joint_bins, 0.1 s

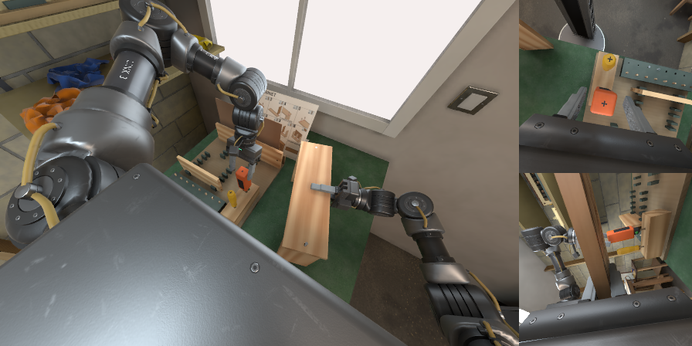R joints 39 15 -43 76 -71 31 109, 446 49 258, -33 95 0, 0 0 -100, 15. L joints 105 42 -123 121 -68 17 -14, 370 296 249, -33 -3 -94, -2 100 -2, 66. Torso joints 876. Base. Head 34 55. Camera 109 41 761, 47 32 -82, 56 -83 0

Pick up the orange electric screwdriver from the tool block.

128 128 128 128 128 128 128 0 123 128 127 125 130 123 126 154 128 128 128 128 128 128
